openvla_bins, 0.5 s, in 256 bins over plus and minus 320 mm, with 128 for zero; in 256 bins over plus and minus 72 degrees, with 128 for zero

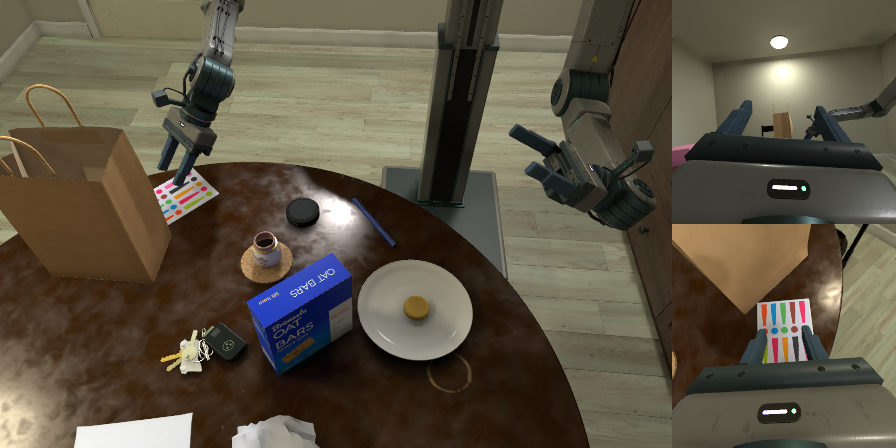R -338 -106 1064, -48 82 31, -67 -57 48, 50. L 286 -110 778, -88 -37 -31, 2 -67 74, 90. Camera 820, -3 -63 -78

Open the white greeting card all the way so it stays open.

124 143 142 128 129 130 116 128 128 128 128 128 128 210
